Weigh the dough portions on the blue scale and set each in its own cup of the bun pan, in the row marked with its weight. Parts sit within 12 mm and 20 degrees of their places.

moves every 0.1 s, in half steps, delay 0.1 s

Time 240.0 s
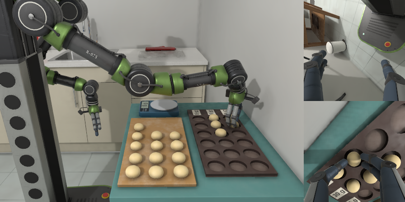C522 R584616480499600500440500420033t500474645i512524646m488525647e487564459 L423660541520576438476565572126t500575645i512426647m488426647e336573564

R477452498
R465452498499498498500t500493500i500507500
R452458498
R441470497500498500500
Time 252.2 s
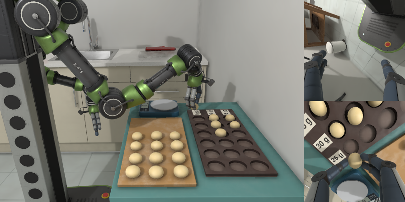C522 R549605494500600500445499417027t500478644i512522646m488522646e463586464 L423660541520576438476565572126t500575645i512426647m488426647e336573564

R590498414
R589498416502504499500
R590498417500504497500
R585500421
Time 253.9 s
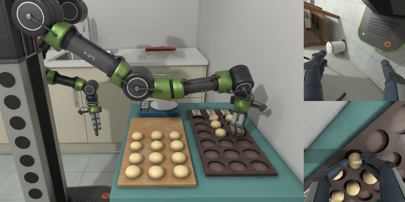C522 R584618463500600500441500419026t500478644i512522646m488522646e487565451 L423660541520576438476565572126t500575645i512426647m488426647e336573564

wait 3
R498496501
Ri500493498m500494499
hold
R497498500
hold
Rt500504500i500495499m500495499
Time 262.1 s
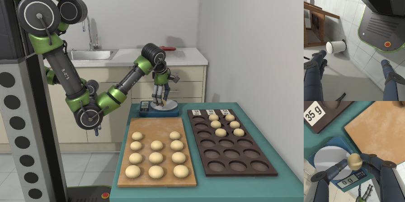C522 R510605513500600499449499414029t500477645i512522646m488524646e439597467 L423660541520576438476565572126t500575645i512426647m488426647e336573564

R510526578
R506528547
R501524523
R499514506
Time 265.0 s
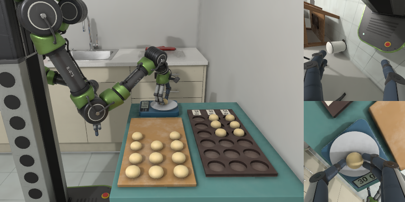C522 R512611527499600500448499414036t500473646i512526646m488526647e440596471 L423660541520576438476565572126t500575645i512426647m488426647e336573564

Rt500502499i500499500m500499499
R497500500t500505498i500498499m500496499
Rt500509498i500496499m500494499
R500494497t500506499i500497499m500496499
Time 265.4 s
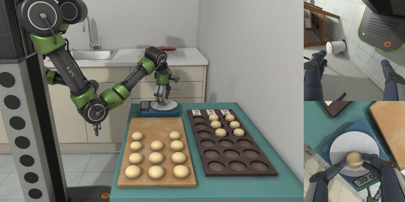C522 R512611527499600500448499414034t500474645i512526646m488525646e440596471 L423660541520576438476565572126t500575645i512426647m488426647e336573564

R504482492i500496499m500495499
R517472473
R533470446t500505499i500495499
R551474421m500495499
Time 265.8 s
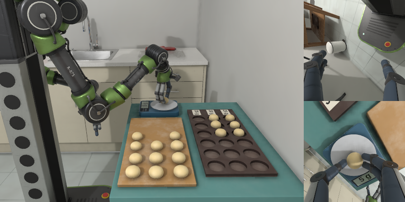C522 R515607523500600500448500414033t500475645i512525646m488525646e442595471 L423660542520576438476565572126t500575645i512426647m488426647e336573564

R564484402t500506499
R571494391i500495499m500494499
R574498389499498498500
R571500389t500506499i500495499
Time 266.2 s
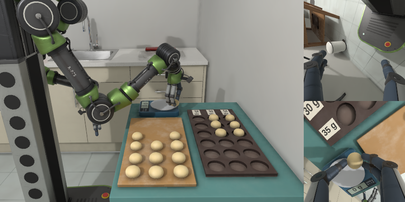C522 R527605504499600500449500414031t500476645i512524646m488524646e449594465 L423660541520576438476565572126t500575645i512426647m488426647e336573564

R572498390t500507498i500495499m500494498
R572498390i500494499
R572498390m500493498
R571498389
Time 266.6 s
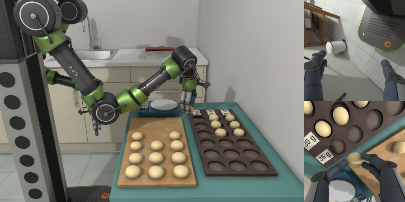C522 R539605487500600500449500414030t500476645i512524646m488523646e455591461 L423660541520576438476565572126t500575645i512426647m488426647e336573564

R571498389
R571498389
R571498391
R569506393t500507498
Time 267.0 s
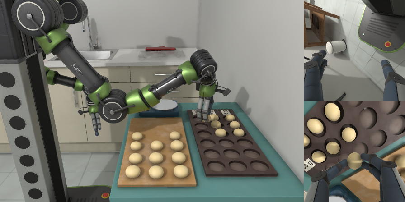C522 R553605466499600500449500414029t500477645i512523646m488523646e465586453 L423660541520576438476565572126t500575645i512426647m488426647e336573564

R565518399
R553538417
R538554442i500494498m500493498
R520556468
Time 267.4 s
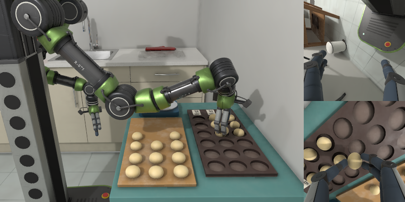C522 R565610449499600500449500414029t500477645i512523646m488523646e473579445 L423660541520576438476565572126t500575645i512426647m488426647e336573564

R507544486
R500524497500500497500
R497510500
hold
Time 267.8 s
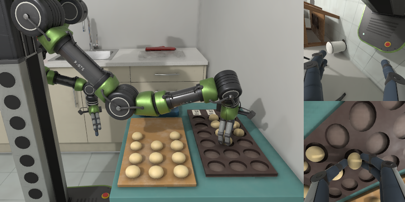C522 R567617446500600500449500414028t500477645i512522646m488522646e474578444 L423660541520576438476565572126t500575645i512426647m488426647e336573564

hold
R498498501
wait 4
R497496503
hold
hold
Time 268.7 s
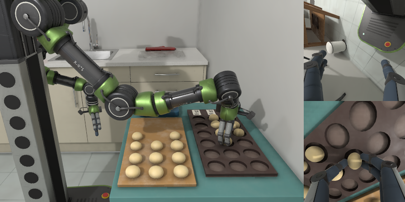C522 R566618446500600500449500414028t500477645i512522646m488522646e473579444 L423660541520576438476565572126t500575645i512426647m488426647e336573564

hold
Rt500505499i500497499m500495499
R499496498t500502500i500499500m500498500
R499494498t500499500i500501500m500501500
R497490500t500498500i500502500m500502500
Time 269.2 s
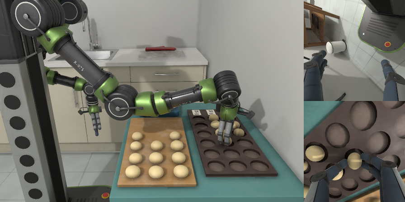C522 R566617446500600500449500414029t500476645i512523646m488523646e473579444 L423660541520576438476565572126t500575645i512426647m488426647e336573564

R496478501t500497500i500503500m500503500
R491464502t500496500i500504500m500504500
R475450505t500489500i500511500m500511500
R456444510500502500500t500490500
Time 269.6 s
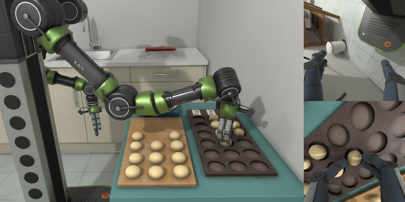C522 R566614446501600500449500414034t500474645i512525646m488525646e474578444 L423660541520576438476565572126t500575645i512426647m488426647e336573564

R435452515500504500500t500492500i500508500m500508500
R420466517500506500500m500504500
R407482520501506502500
R399492522500506503500
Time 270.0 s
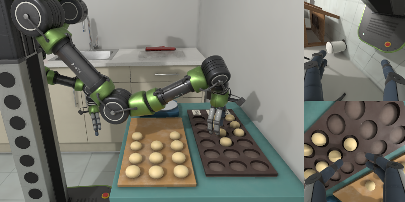C522 R554605449501600500447501415054t500464645i512535646m488535646e464586446 L423660541520576438476565572126t500575645i512426647m488426647e336573564

R391498523500506503500
R389500523500508503500
R391504523501508502500
R399506522
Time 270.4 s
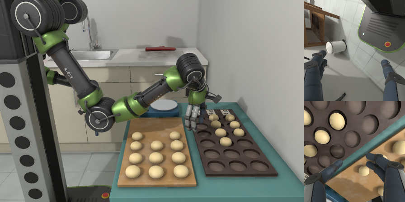C522 R537605452501600500444500417055t500463645i512535646m488536646e453593448 L423660541520576438476565572126t500575645i512426647m488426647e336573564

R420512517500504500500
R445514512
R471514506
R487512503
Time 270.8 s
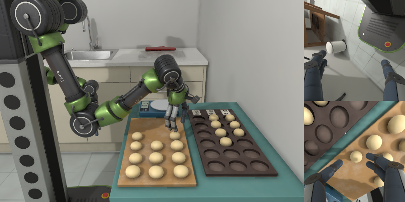C522 R522607456501600500441501419055t500463645i512535646m488536646e439598450 L423660541520576438476565572126t500575645i512426647m488426647e336573564

hold
hold
hold
hold
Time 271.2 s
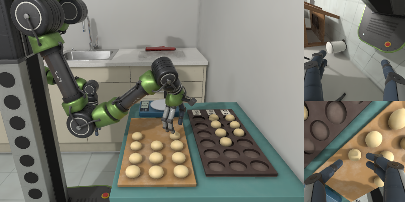C522 R520608456501600500441500419055t500463645i512535646m488536646e437599450 L423660541520576438476565572126t500575645i512426647m488426647e336573564

hold
hold
R499500498
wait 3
R500514500500502500500t500505500i500496500m500495500
R499530498
R499540498
R499538498t500504500i500496500m500495500
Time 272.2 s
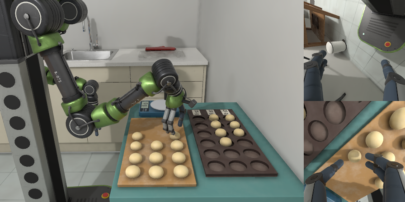C522 R520612456500600500441500420048t500467645i512532646m488532646e435599450 L423660541520576438476565572126t500575645i512426647m488426647e336573564

R500528500t500503500i500496500
R500518500i500499500m500498500
R498510501t500506499i500496500m500496499
Rt500501500i500500501m500499500
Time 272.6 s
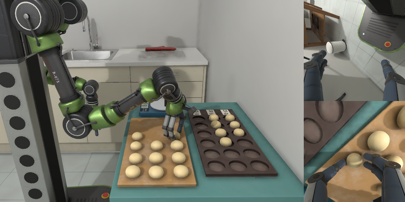C522 R520617456500600500440500420041t500470645i512529646m488529646e433600451 L423660541520576438476565572126t500575645i512426647m488426647e336573564

Rt500503500i500497500m500497500
Rt500498501i500500501m500501501
hold
Rt500503500i500496500m500496500
Rt500505500i500494500m500495500
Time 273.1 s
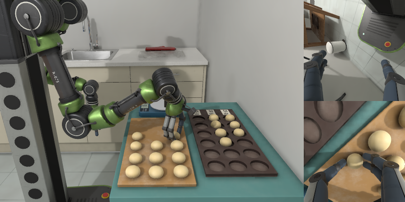C522 R520617456500600500441500420039t500472645i512528647m488527647e433600451 L423660541520576438476565572126t500575645i512426647m488426647e336573564

Rm500494500
Rt500499500i500495500m500499500
Rt500503499i500498499m500497499
Rt500507498i500496498m500495498
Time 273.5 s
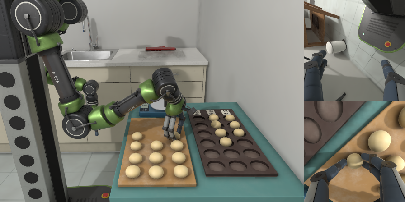C522 R520617456500600500440500420034t500473646i512524647m488525647e433600451 L423660541520576438476565572126t500575645i512426647m488426647e336573564

R500498500t500509497i500496498m500494498
R500486500t500507498i500497499m500496499
R498470504i500496499m500495499
R495448522
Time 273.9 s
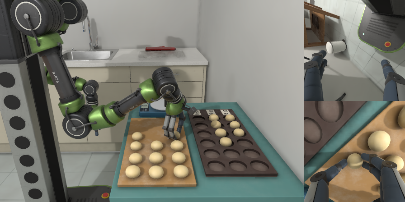C522 R520615456500600500440500420031t500476645i512524646m488524647e434600450 L423660541520576438476565572126t500575645i512426647m488426647e336573564

R494432546500498500500i500495499
R491440580501496502500m500494499
R487460607501496502500
R485482622500496500500t500506499
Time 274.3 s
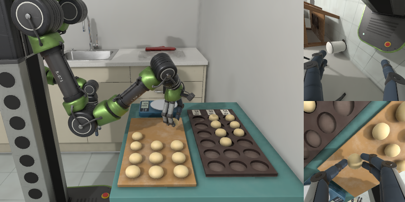C522 R519605468500600500442500419030t500476645i512523646m488523647e438599453 L423660541520576438476565572126t500575645i512426647m488426647e336573564

R484492628500494500500
R483498629
R485498629501494502500
R484500628
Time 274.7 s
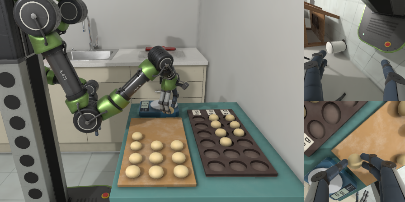C522 R516604492499600499444499417029t500477645i512523646m488523647e439598460 L423660541520576438476565572126t500575645i512426647m488426647e336573564

R484500628502494499500i500495499m500493498
R484502625
R485506619502496499500t500506499
R488516601502496499500t500507498i500495499m500493498
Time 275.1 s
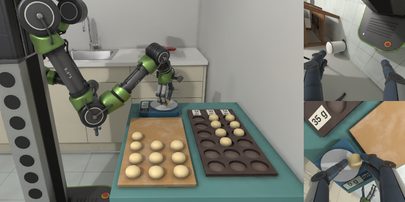C522 R514605515500600499447499415028t500477645i512522646m488523647e440597468 L423660541520576438476565572126t500575645i512426647m488426647e336573564

R490526579
R493528548t500508498i500494499m500492498
R495524522t500507498
R497514505
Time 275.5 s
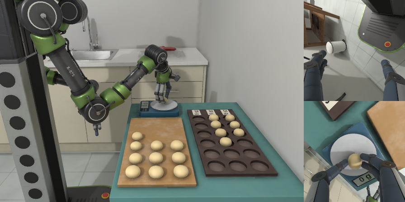C522 R512609526500600499448500415027t500478645i512522646m488522647e440596471 L423660542520576438476565572126t500575645i512426647m488426647e336573564

hold
R499502498
hold
Rt500504499i500497499m500495499
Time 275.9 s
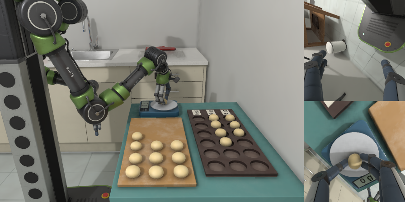C522 R512611526500600500448500415026t500478645i512521647m488522647e439596471 L423660541520576438476565572126t500575645i512426647m488426647e336573564

R499498498500498500500t500503499m500496499
R499500498t500501500i500499500m500499500
Rt500499500i500501500m500501500
R500502500t500498500i500502500m500502500
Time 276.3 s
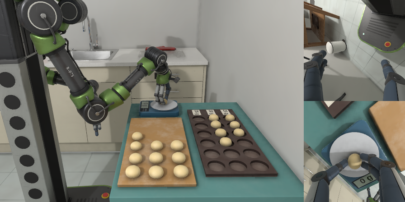C522 R512611526500600500449500414028t500477645i512522647m488523647e439596471 L423660541520576438476565572126t500575645i512426647m488426647e336573564

Rt500497500i500503500m500503500
R497498500t500496500i500504500m500504500
Rt500495500i500506500m500505500
hold
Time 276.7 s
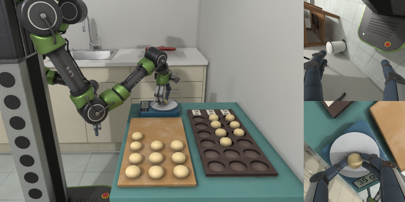C522 R512611527500600500449500414037t500473645i512526647m488527647e439596471 L423660541520576438476565572126t500575645i512426647m488426647e336573564

Ri500503500
hold
hold
hold
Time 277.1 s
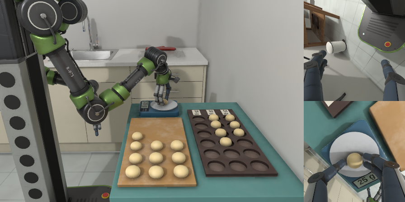C522 R512611527500600500449500414041t500470645i512529647m488529647e439596471 L423660541520576438476565572126t500575645i512426647m488426647e336573564

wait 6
Rt500504501i500495500m500494500
hold
Rt500504501i500495500
Rt500505500i500495500m500494500
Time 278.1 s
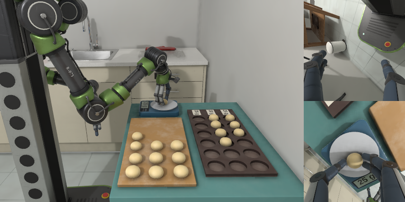C522 R512611527500600500449500414035t500473646i512525647m488525647e439596471 L423660541520576438476565572126t500575645i512426647m488426647e336573564

Rt500502499i500499499m500498499
Rt500505498i500497499m500496499
Rt500508497i500494498m500494498
Rt500510497i500493498m500493498
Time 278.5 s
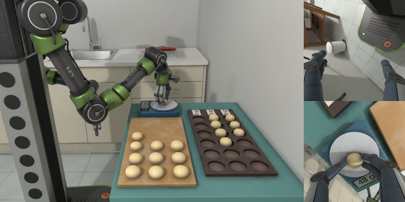C522 R512611527500600500449500414032t500475645i512524647m488524647e439596471 L423660541520576438476565572126t500575645i512426647m488426647e336573564

R500492497m500492498
R503482495t500508498
R518472477500502500500
R538468455
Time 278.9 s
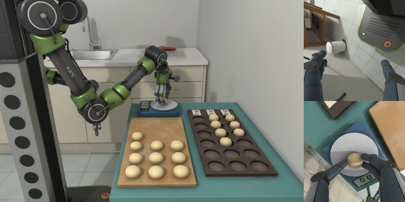C522 R513609526500600500449500414030t500476645i512523646m488523647e440596471 L423660541520576438476565572126t500575645i512426647m488426647e336573564

R557474431500502500500
R573484416500502500500
R579494408500504500500
R581496404
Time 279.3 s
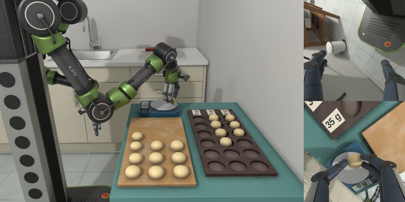C522 R526605512500600500447500415028t500477645i512522646m488522647e448594468 L423660541520576438476565572126t500575645i512426647m488426647e336573564

R581498404500504500500
R581498404
R582498405500504500500
R581498404i500494499m500492498
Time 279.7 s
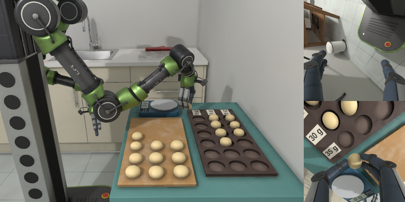C522 R541605494499600500445500416028t500477645i512522646m488522647e457590463 L423660541520576438476565572126t500575645i512426647m488426647e336573564

R581498404499504498500
R581498404
R582498405499504498500
R582498405
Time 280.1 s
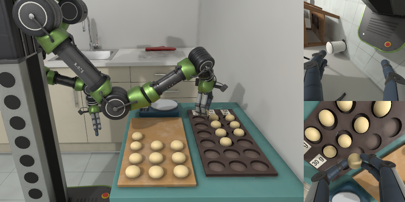C522 R556605477499600500444500417027t500477645i512521646m488521647e468584457 L423660541520576438476565572126t500575645i512426647m488426647e336573564

R581498407500504500500
R578498406
R575500412
R570504418500502497500
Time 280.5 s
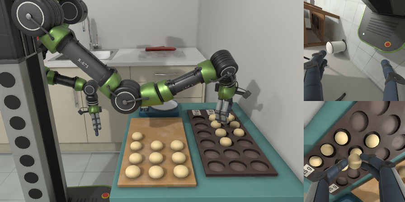C522 R570605462499600500442499418026t500477645i512521646m488521647e477576451 L423660541520576438476565572126t500575645i512426647m488426647e336573564

R560514429
R549526441500504497500
R537538456
R523548471499502498500
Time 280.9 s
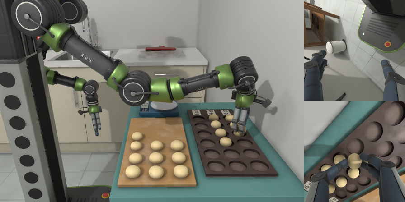C522 R581609449499600501441500419026t500477645i512521646m488521647e485566445 L423660541520576438476565572126t500575645i512426647m488426647e336573564

R512548483
R505536493
R502522499
hold
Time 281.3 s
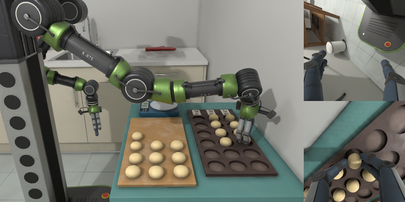C522 R584617446499600500441500420026t500477645i512521646m488521647e488563443 L423660541520576438476565572126t500575645i512426647m488426647e336573564

hold
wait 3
Rt500503500i500498500m500496499
R497496500t500499500i500499500m500499500
R497494500t500499500i500502500m500502500
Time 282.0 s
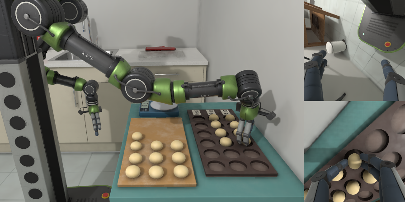C522 R584618446500600500441500420027t500477645i512521646m488521647e488563443 L423660541520576438476565572126t500575645i512426647m488426647e336573564

R497490500t500498500i500503500m500503500
R496480501t500497500i500504500m500504500
R493468501t500492500i500509500m500509500
R484456503t500489500i500512500m500513500
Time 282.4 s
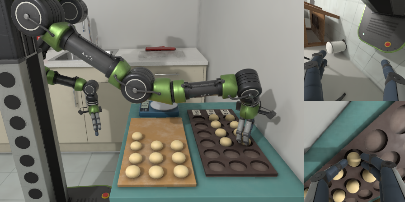C522 R584616446500600500441500420032t500475645i512523646m488524647e487563443 L423660541520576438476565572126t500575645i512426647m488426647e336573564

R473450505t500490500i500511500
R457454505500498500500
R445464506
R435476507m500501500
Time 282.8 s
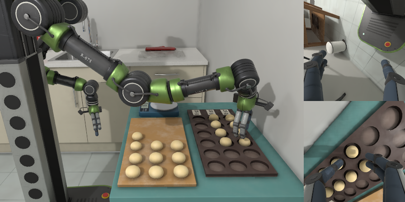C522 R579608446500600500441500419054t500464645i512535646m488535647e484567443 L423660541520576438476565572126t500575645i512426647m488426647e336573564

R427486509501498502500
R418492508
R413496508501496502500
R407498510
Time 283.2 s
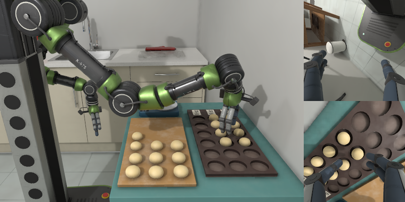C522 R567605448500600500442500419056t500463645i512536646m488536647e475577444 L423660541520576438476565572126t500575645i512426647m488426647e336573564

R402500511498496501500
R395500512
R391498513
R385498512501496502500
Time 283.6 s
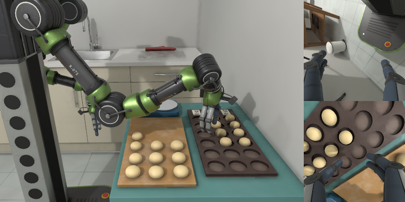C522 R547605450500600500444500417056t500463645i512536646m488536647e459589446 L423660541520576438476565572126t500575645i512426647m488426647e336573564

R382498512
R378500513501496502500
R375500513501496502500
R372500513500496503500
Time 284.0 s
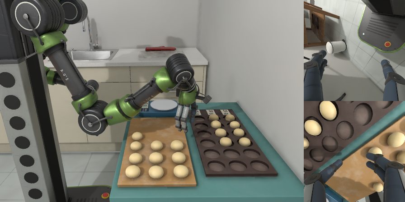C522 R528605452501600500445500416056t500463645i512536646m488536647e446596448 L423660541520576438476565572126t500575645i512426647m488426647e336573564

R372500513500496503500
R374500514498496501500
R377502514500496500500
R388504513501496502500
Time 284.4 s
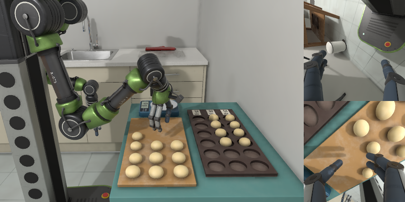C522 R502605454501600500448500415056t500463645i512536646m488536647e423602451 L423660541520576438476565572126t500575645i512426647m488426647e336573564

R404508510
R433512507
R457516505
R478514502
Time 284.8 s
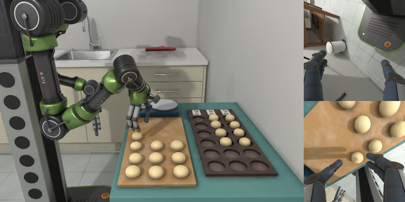C522 R486606456500600500449500414056t500463645i512536646m488536647e408602454 L423660541520576438476565572126t500575645i512426647m488426647e336573564

R490510501500498500500
R497506500
hold
hold
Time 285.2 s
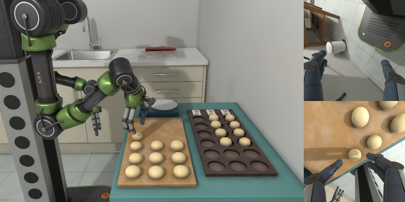C522 R484608456500600500450500414056t500463645i512536646m488536647e406602454 L423660541520576438476565572126t500575645i512426647m488426647e336573564

hold
R500514500t500504500i500496500m500496500
R500530497t500505500i500495500m500495500
R499540498m500495500
R499540498t500504500i500495500m500495500
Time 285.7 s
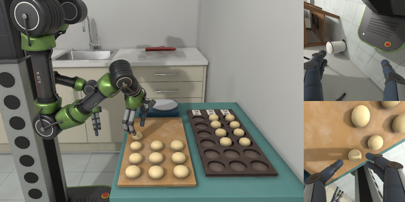C522 R484612456500600500450500414049t500466645i512533646m488533647e403602455 L423660541520576438476565572126t500575645i512426647m488426647e336573564

R500530500t500501500i500499500m500499500
R500520500t500503500i500497500m500497500
R500510500i500497500m500497500
Ri500498500
